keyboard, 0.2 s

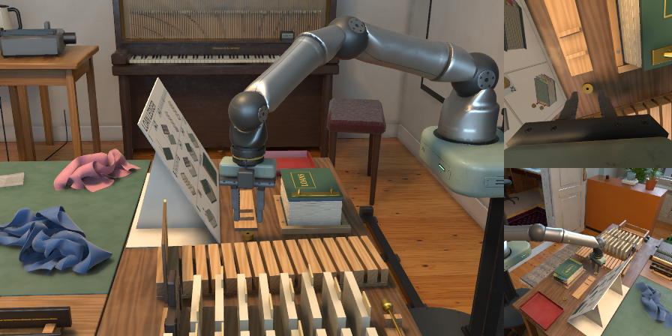R -5 519 1096, 0 100 0, 99 0 -13, 37. Base. Camera 575, 0 35 94, 100 -1 0

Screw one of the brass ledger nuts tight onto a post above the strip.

> a1 f1 w1
